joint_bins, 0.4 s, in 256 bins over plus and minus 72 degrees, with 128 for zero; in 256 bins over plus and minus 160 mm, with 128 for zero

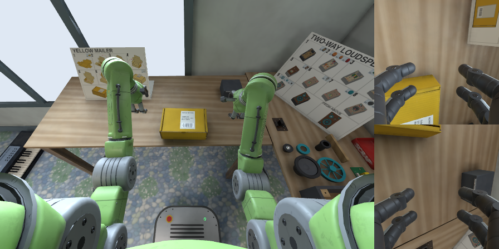R joints 3 -6 53 92 56 -141 53, 564 -219 176, 50 -1 -87, 87 -1 50, 60, tips 18 -38 147, 18 38 147, -18 38 147, -18 -38 147. L joints 3 -8 82 52 49 -131 -135, 590 217 177, 37 0 -93, 93 -1 37, 59, tips 18 37 147, 18 -37 147, -18 -38 147, -18 38 147. Torso joints 654. Base. Head 0 55. Camera 105 0 690, 57 0 -82, 0 -100 0

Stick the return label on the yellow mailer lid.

done
